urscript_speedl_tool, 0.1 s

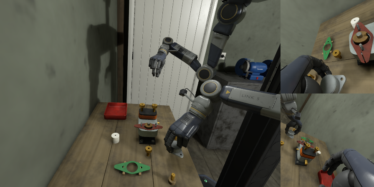R 110 207 780, -15 95 -27, -45 -31 -84, 29, tips 15 25 124, 24 69 125, 6 68 125, -10 41 66, -21 39 60. L 157 373 397, 0 100 0, 86 0 51, 39, tips 15 -20 124, 24 -73 125, 6 -74 125, -10 -43 56, -22 -42 51. Base. Camera 430, 2 39 92, 100 -6 0

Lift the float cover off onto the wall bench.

speedl(in_tool([-0.001, -0.005, -0.001, 0.00, 0.00, 0.00]), a=5) # right
rq_move(178) # right
set_thumb([0.000, 0.000, 0.000]) # right
set_index([0.000, 0.000, 0.000]) # right
set_middle([0.000, 0.000, 0.000]) # right
set_ring([0.000, 0.000, 0.000]) # right
set_little([0.000, 0.000, 0.000]) # right
speedl(in_tool([0.001, 0.002, 0.063, 0.00, 0.00, 0.00]), a=5) # left
rq_move(191) # left
set_thumb([0.000, 0.000, 0.000]) # left
set_index([0.000, 0.000, 0.000]) # left
set_middle([0.000, 0.000, 0.000]) # left
set_ring([0.000, 0.000, 0.000]) # left
set_little([0.000, 0.000, 0.000]) # left
set_base([0.000, 0.000, 0.00])
